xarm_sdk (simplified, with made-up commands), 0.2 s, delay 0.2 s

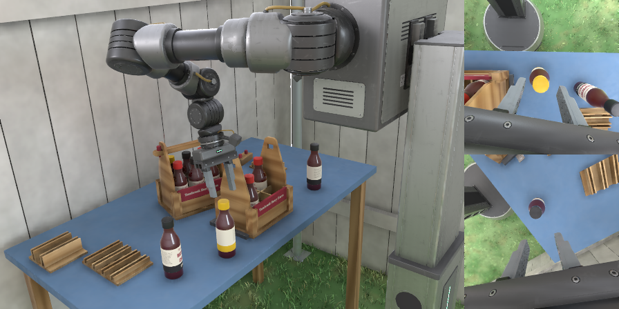R 380 -320 281, 0 0 -100, 93 -36 0, 42. L 361 210 205, -25 5 -97, 21 98 0, 52. Base. Camera -395 1000 741, 62 -69 -37, -76 -65 -5
right.set_servo_cartesian([380.4, -319.7, 281.2, -179.9, 0.3, 69.1])
right.set_gripper_position(325)
left.set_servo_cartesian([360.7, 209.8, 204.9, -179.9, -15.0, 167.8])
left.set_gripper_position(401)
base.move(0.0, 0.0, 0.0)

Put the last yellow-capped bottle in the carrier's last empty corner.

right.set_servo_cartesian([380.6, -319.5, 281.2, -179.9, 0.3, 69.1])
left.set_servo_cartesian([361.2, 209.8, 172.9, -179.9, -15.0, 168.3])
base.move(-0.2, 0.0, 0.0)
